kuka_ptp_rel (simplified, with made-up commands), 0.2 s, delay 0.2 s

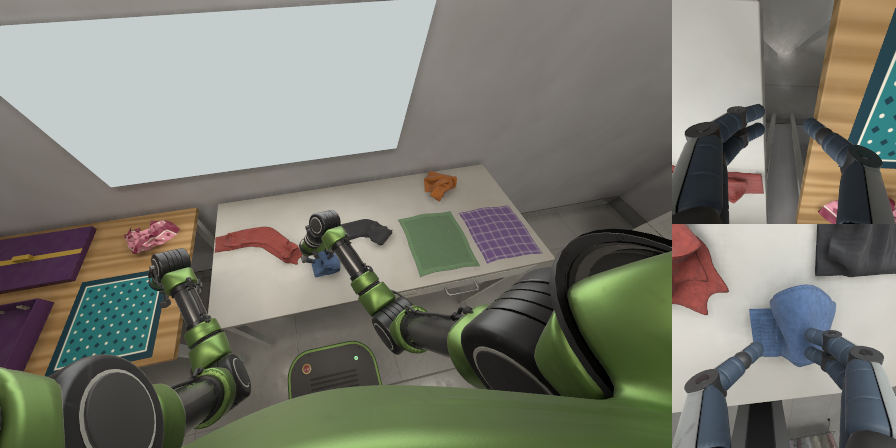R joints -22 9 90 29 -92 105, 487 -23 870, 4 -18 -98, 17 -97 18, 45, tips 0 -32 145, 12 31 147, -12 30 147. L joints 25 1 100 -36 -82 -118, 439 455 882, 0 0 -100, 3 100 0, 42, tips 0 30 145, 12 -29 147, -12 -29 147. Torso joints 708. Base. Head -11 57. Camera 102 -12 1701, 53 -10 -84, -19 -98 0

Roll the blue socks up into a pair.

R: PTP_REL {A1 2.91, A2 -0.53, A3 0.62, A4 4.01, A5 -0.85, A6 -2.09}
R: GRIP(44.4)
L: GRIP(42.3)
